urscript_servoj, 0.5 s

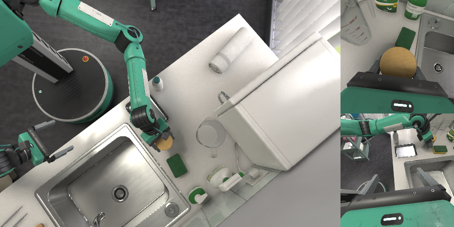R joints 60 20 -38 105 -95 87 -24, 566 17 266, 2 75 -66, 100 2 5, 110. L joints 57 32 -43 78 -144 77 31, 817 301 93, 59 3 -81, 6 -100 1, 72. Torso joints 689. Camera 847 305 1162, -11 9 -99, 62 79 0
servoj([1.0470, 0.3552, -0.6672, 1.8288, -1.6552, 1.5140, -0.4142]) # right
rq_move(0) # right
servoj([0.9887, 0.5515, -0.7436, 1.3570, -2.5076, 1.3376, 0.5488]) # left
rq_move(88) # left
set_torso([0.689])

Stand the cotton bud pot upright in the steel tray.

servoj([0.8862, 0.6658, -0.7193, 1.6065, -2.5078, 1.4130, 0.6592]) # left
rq_move(99) # left
